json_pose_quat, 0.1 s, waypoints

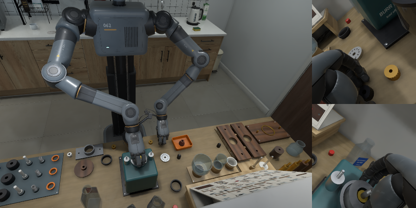R 612 12 187, 1 3 -100, 100 2 1, 51, tips 17 12 123, 27 79 125, 6 80 125, -14 43 56. L 422 178 17, 1 0 -100, -100 -2 -1, 36, tips 17 -20 123, 26 -73 125, 6 -73 125, -13 -40 66. Base. Camera 1033 -76 915, -70 23 -68, 24 97 8
{"right": {"position": [0.612, 0.012, 0.187], "rotation": [0.007, -0.701, -0.713, -0.015], "gripper": 0.051, "thumb": [0.017, 0.012, 0.123], "index": [0.027, 0.079, 0.125], "middle": [0.006, 0.080, 0.125], "ring": [-0.014, 0.043, 0.056]}, "left": {"position": [0.422, 0.178, 0.017], "rotation": [0.003, -0.714, 0.700, -0.002], "gripper": 0.036, "thumb": [0.017, -0.020, 0.123], "index": [0.026, -0.073, 0.125], "middle": [0.006, -0.073, 0.125], "ring": [-0.013, -0.040, 0.066]}, "base": [0.000, 0.000, 0.000]}

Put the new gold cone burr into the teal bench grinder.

{"right": {"position": [0.613, 0.013, 0.187], "rotation": [0.007, -0.701, -0.713, -0.012], "gripper": 0.036, "thumb": [0.017, 0.014, 0.123], "middle": [0.006, 0.079, 0.125], "ring": [-0.013, 0.042, 0.056]}, "left": {"position": [0.423, 0.178, 0.017], "gripper": 0.027, "thumb": [0.017, -0.026, 0.124], "index": [0.026, -0.068, 0.125], "middle": [0.006, -0.068, 0.125], "ring": [-0.013, -0.041, 0.066]}}
